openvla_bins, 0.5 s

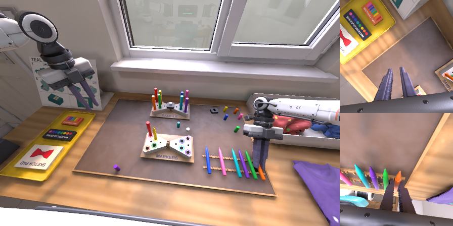R 377 220 480, -8 100 2, 99 8 -7, 13. L -322 -33 466, 0 68 73, 58 -60 55, 21. Base. Camera 528, 0 -68 -73

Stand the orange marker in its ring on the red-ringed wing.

125 110 110 131 128 125 1 128 128 128 128 128 128 41 128 128 128
